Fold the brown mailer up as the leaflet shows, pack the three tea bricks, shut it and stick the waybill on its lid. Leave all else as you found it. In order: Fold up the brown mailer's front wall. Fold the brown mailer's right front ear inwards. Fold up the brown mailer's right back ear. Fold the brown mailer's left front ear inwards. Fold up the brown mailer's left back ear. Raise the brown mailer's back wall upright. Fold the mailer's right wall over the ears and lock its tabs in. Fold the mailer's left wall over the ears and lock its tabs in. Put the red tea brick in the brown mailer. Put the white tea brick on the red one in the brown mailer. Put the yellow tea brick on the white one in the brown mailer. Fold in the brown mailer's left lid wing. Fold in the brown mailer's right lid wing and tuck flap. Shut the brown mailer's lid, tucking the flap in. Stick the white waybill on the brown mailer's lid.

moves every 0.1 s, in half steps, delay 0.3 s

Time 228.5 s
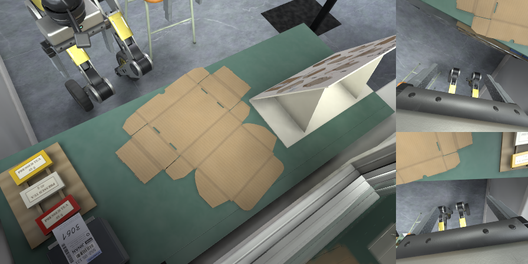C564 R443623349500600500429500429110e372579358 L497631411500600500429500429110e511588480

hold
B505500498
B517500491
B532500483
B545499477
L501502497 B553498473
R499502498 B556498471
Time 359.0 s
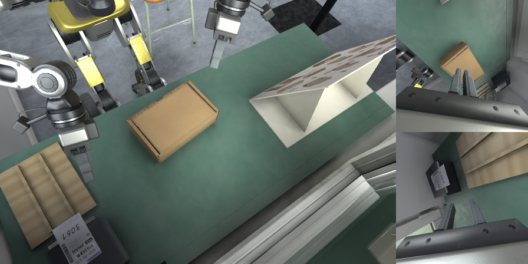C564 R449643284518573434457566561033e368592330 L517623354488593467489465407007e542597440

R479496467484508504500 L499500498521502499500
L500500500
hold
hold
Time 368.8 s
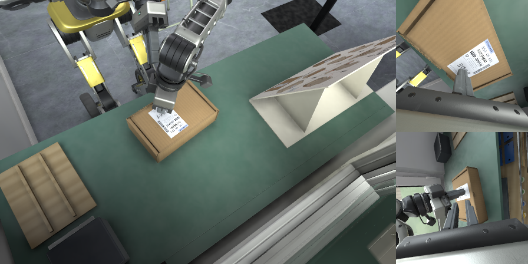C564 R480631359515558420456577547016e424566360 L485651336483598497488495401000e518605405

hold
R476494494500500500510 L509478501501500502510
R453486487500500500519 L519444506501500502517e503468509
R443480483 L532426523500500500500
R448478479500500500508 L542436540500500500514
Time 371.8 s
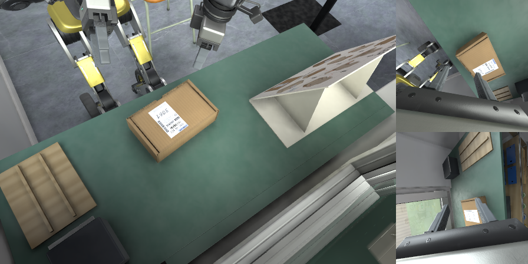C564 R453618344516557420456577546060e390562347 L508621359482598497488495401060e534593426

done
